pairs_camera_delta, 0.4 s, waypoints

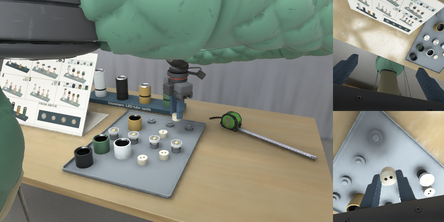R 35 8 965, -2 90 43, 53 37 -77, 29. L -439 -343 780, -2 90 43, 99 8 -14, 110. Camera 511, 1 -90 -43

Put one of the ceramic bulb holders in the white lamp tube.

R: position x=-91 y=-102 z=+51 rotation rx=+0.4 ry=-7.8 rz=-3.7 grip=-11 | L: position x=+0 y=+0 z=+1
